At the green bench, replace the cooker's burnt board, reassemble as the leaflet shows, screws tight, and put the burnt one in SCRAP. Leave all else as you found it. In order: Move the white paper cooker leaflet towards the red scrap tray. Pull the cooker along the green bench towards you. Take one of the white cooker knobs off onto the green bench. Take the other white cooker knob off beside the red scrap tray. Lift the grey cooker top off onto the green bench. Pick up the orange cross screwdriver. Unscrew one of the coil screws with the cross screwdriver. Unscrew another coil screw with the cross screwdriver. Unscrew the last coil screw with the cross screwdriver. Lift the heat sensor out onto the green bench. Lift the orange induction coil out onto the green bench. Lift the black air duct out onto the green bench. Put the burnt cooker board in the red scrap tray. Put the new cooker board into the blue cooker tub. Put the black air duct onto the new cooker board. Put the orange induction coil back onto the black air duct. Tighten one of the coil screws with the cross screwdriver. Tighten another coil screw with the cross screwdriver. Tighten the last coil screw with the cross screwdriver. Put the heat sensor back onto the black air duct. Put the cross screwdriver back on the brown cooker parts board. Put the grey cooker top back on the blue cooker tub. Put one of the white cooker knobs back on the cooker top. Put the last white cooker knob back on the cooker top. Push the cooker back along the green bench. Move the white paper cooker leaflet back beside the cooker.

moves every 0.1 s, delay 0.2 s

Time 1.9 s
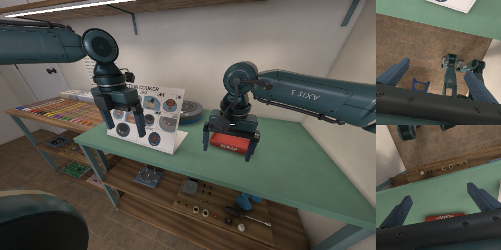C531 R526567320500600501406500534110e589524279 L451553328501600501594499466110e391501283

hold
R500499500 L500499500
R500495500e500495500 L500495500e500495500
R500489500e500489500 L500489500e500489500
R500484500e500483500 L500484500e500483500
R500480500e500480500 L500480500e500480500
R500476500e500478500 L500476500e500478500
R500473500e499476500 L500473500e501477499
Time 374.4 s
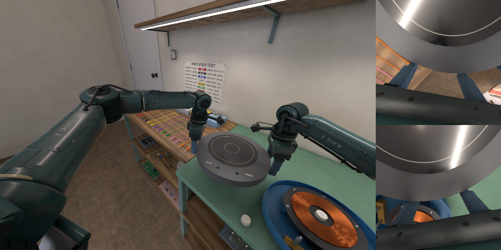C531 R578595335502600498535501594080e607556268 L508594360497600501469500405080e442532327

B485487452
B481485440
B479483433
B477482429
B478482431
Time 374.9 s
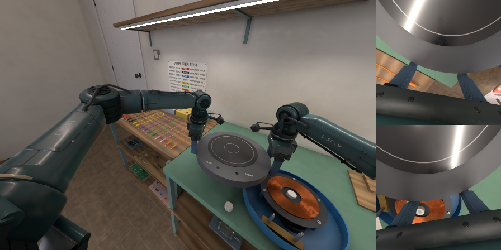C531 R578595335502600498535501594080e607556268 L508594359497600501469500405080e441532327

B480484437
B484487447
B488490462
B494494480
hold
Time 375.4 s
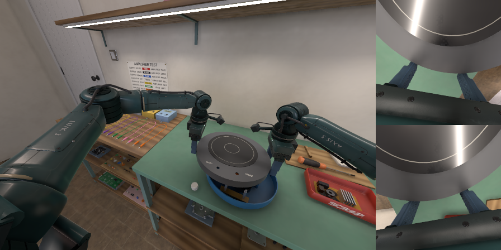C531 R578595335502600498535501594080e607556268 L508594359497600501469500405080e441532328

hold
hold
hold
hold
hold
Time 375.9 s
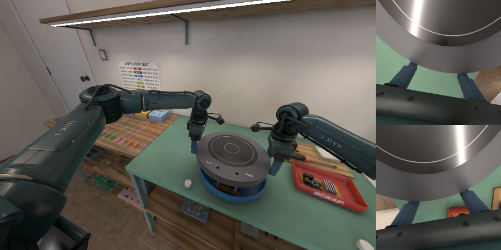C531 R578595335502600498535501594080e607556268 L508594359497600501469500405080e442532327

R487497503502499502500 L514497493
R489497502 L515497492
R491496500502500502500 L517496493499504497500
R492496500 L518496493
R491497500502500502500 L517497492
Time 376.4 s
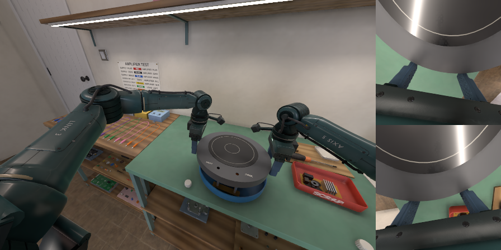C531 R579595334502600498536501593080e608556267 L509594359497600501468500405080e442532327

hold
R488497503 L513497492
hold
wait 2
R488497504
R489500502 L514500492499503496500
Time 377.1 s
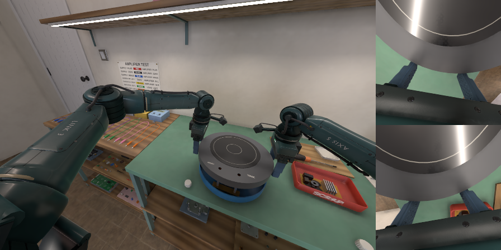C531 R580595333502600498537501593080e609556266 L510594359497600501467500405080e444532327

R490504500 L515505490
R490510499 L515510489
R490513500 L514513489
R488513502 L513513491
R488512503 L513512492
R487508504 L512507493
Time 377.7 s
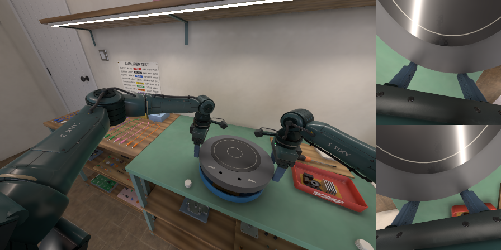C531 R581601331502600498537501593080e610559264 L511599358497600501467500406080e444535328

R487503504 L512503493
R487499504
hold
hold
hold
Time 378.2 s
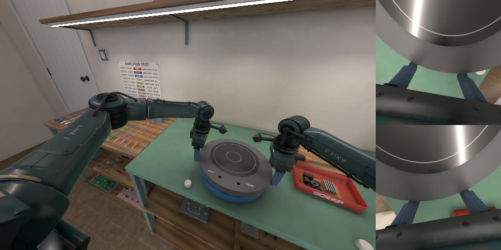C531 R581605331502600498537501593080e610560264 L511603358497600501467500406080e444537328

R487497505502499502500 L513497495498503497500
R487497504502500502500 L513497496
R487497505 L513496496499503497500
L513496495499503497500
R487498505 L513498494
R487500505 L513501493
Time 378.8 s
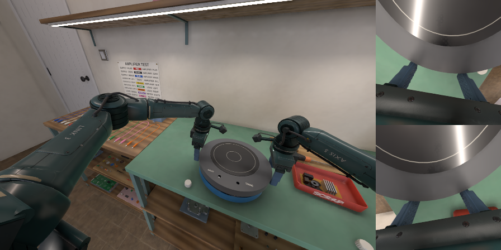C531 R580605332502600498539501592080e610560264 L511603359497600501466500406080e445537328

R487503505 L513502493
R487503504 L513502492
hold
hold
R487496505 L512497493
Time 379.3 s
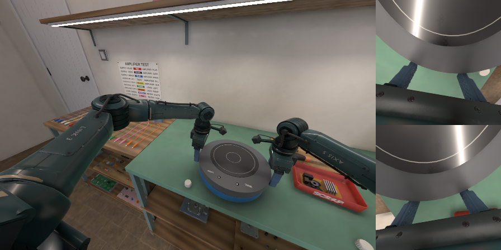C531 R580607331502600498539501592080e610561264 L511605359497600501465500406080e445538328

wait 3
R488498505 L513499493
R487501505 L513501493
R487503505 L512503493
R487503505 L512503493
R487503505 L513503493
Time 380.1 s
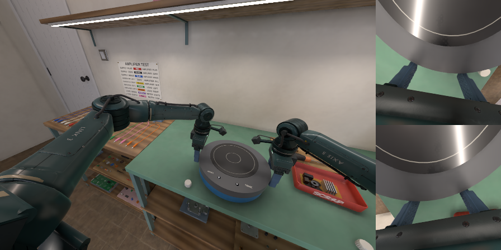C531 R580608332502600498539501592080e610562264 L511606359497600501466500406080e445539328

R487503505 L513503493
R487505505 L513506493
R487507505 L513508493
R488508504 L513509493
R488507505 L513508493
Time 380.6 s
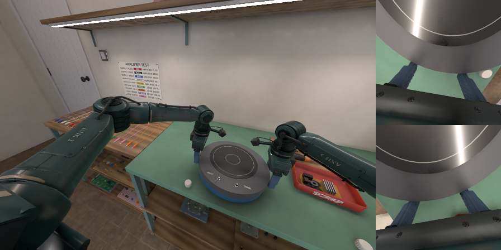C531 R581610332502600499539500592080e610563264 L511608360497600502466501406080e446540329

hold
hold
R488505504 L513506493
R489502504 L513503493
R489499504 L512500493
R489496504 L512497493
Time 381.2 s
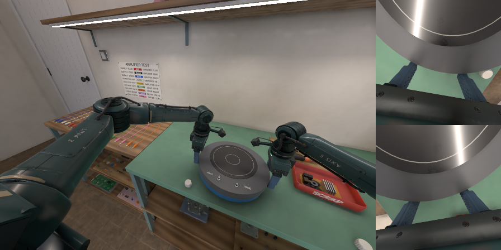C531 R581610332502600500539500592080e610563264 L511608360498600502465501406080e445540329

R489494504 L512495493
hold
R488494504 L513495493
hold
hold
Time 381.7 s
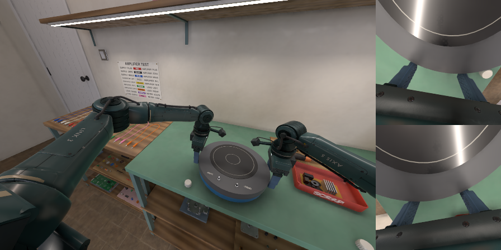C531 R580610332502600499539500592080e610562263 L511608359497600502466500406080e445540328

R493495502 L507495495
R498495500 L502495497
R504494498 L497494500
R509491496 L492491502
R510475496 L491474504
R506459498 L494459503
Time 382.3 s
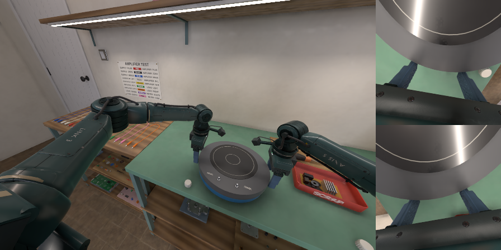C531 R581608331501600500538500593079e611562262 L510606359499600500464500407080e442540328

R503467499 L497467501
R501487499 L499487500
R501500500
hold
hold
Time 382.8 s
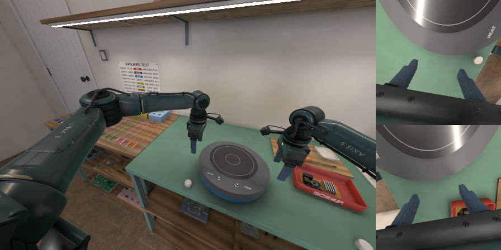C531 R583596330500600500537500593079e613556262 L508594360500600500464500407080e440535328

hold
R500501501 L499501500
L499501501
hold
hold
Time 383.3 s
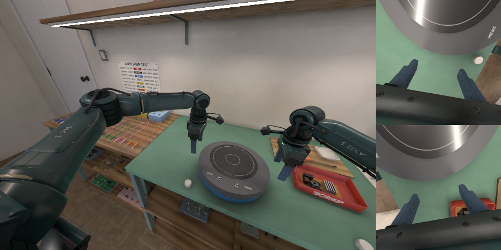C531 R584596331500600500537500593079e613556262 L508594360500600500464500407080e440535328

hold
R500499500 L480494489500494500500e477491496
R502498497500502500462 L459488479500488500500
R514496481500509500500 L448485475500485500500
R529498464500517500500 L449485474499485500500
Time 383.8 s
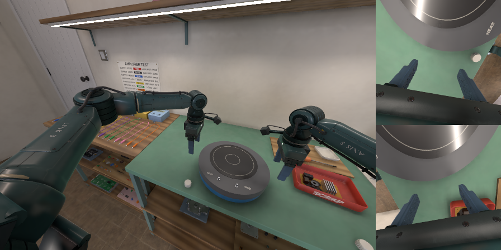C531 R584596330500600500538500592079e613556262 L500592356500600501471501404080e431532326

R538500455500521500500 L451485474499484500500
R537500454500522501500 L450485474500484500500
R537499454499522500500 L448485474500485500500
R537500454499522500500 L449485475499485500500e454500468
R537500454499522500500 L450485475499485500500
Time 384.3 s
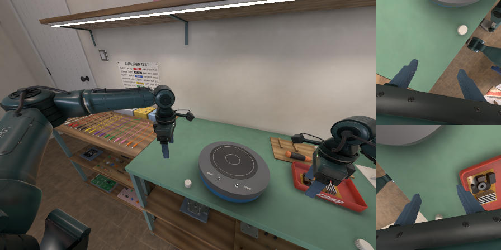C531 R600595311500600501565499576067e624557244 L477585344501600501496501400080e409531317

R538501454499522500500 L452486476499486501500
R535505456500521500500 L470491484499491501500
R533512460500519500500 L488497494
R521525475499512501500
R508533490
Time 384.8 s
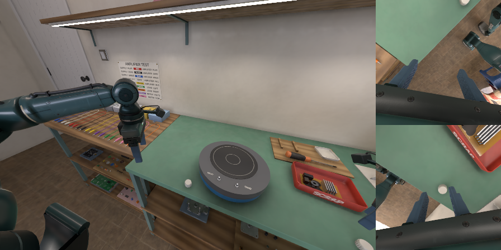C531 R619597288500600501589500545041e632554217 L456579333501600500517500401080e389534301

R501525498
hold
hold
hold
hold
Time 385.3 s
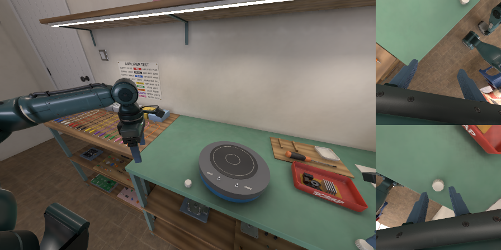C531 R623607283499600500592501538041e632554208 L456579333500600500517500401080e389534301

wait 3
R500499501
hold
R500500500
hold
R499509499
R499525499
R499532499
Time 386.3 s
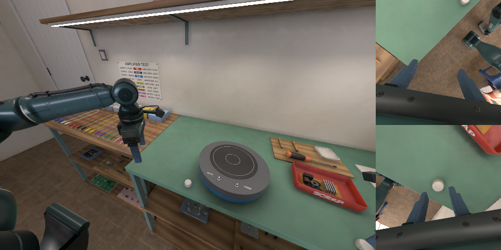C531 R623607284499600500592501538041e632554208 L456579333500600500517500401080e389534301

R499524499
R499512500
R500505500
R500502500501500500460
R500500500501500500460
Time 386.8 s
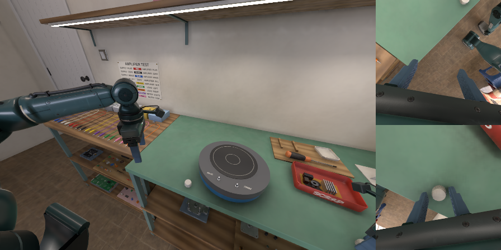C531 R622618283499600500592501538041e632557209 L456579333500600500517500401080e389534301

R500499500500500500460
hold
hold
hold
hold
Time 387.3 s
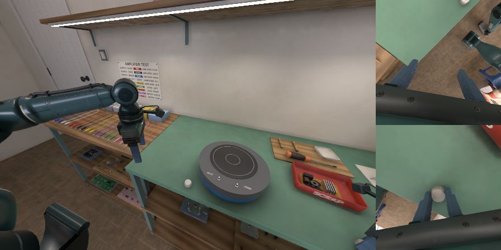C531 R623618283499600500592501538026e632557208 L456579333500600500517500401080e389534301

hold
R500492500
R500479500
R500476500
R500486500
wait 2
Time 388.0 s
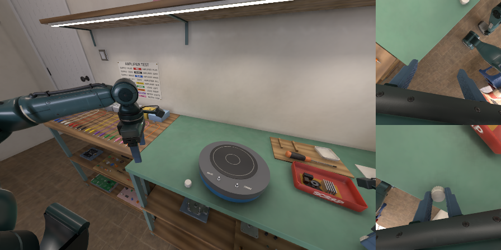C531 R622611283499600501592501538026e632555208 L456579333500600500517500401080e389534301

R500500500
R498486501
R495461503
R482453509
R461469516500500499500e500498529
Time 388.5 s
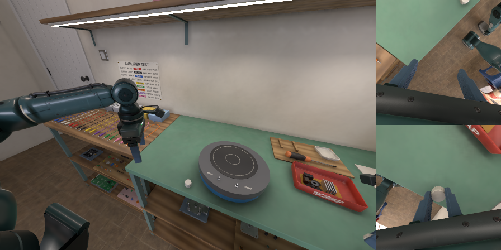C531 R622604284499600501592501538026e632554209 L456579333500600500517500401080e389534301

R445489523
R440498525500500500500
R439501525
R438502526
R438502526e482506554
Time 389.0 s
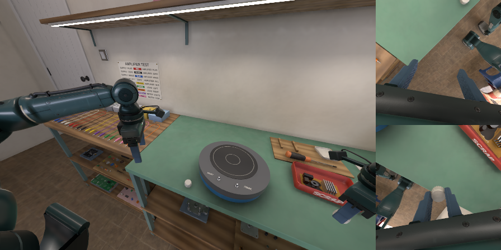C531 R595596294500600500592500538026e630557229 L456579333500600500517500401080e389534301

R438501526e479497554
R439501525e475498551
R439501525501500501500e471493550
R439502525e466492548
R438501526e459494548
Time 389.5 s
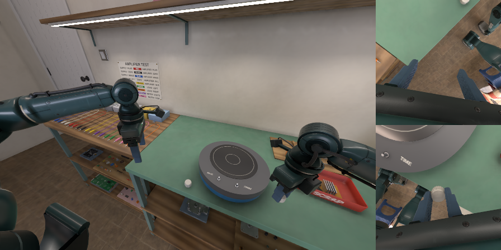C531 R563597307500600500592500538026e617557257 L456579333500600500517500401080e389534301

R452501520
R476501510
hold
R501500499500500501500
hold
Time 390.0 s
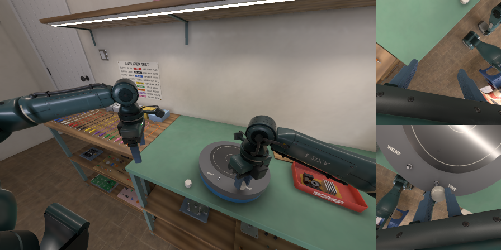C531 R543597315500600501592500538026e604555271 L456579333500600500517500401080e389534301

hold
R500500501
R499500503
R497501505
R497501506
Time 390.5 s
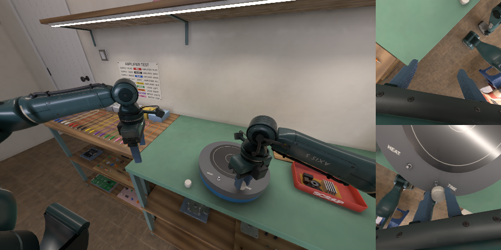C531 R543597315499600500592501538026e604556271 L456579333500600500517500401080e389534301

R497501505
R497500505
R498501504
R499503502
R500505500
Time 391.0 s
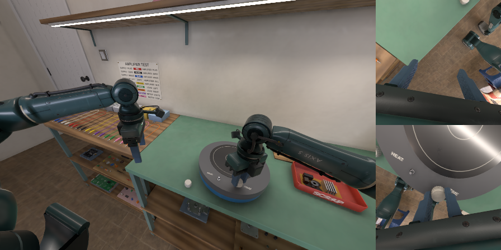C531 R542597318499600500592501538026e602555273 L456579333500600500517500401080e389534301

R500506500
R500506500
R500506500
R499506500
R499505500
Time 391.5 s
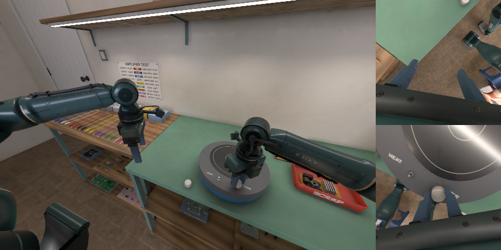C531 R542600318499600500592501538026e601557273 L456579333500600500517500401080e389534301

R499506500
R499506500
R499508500
R499510500
R499511499
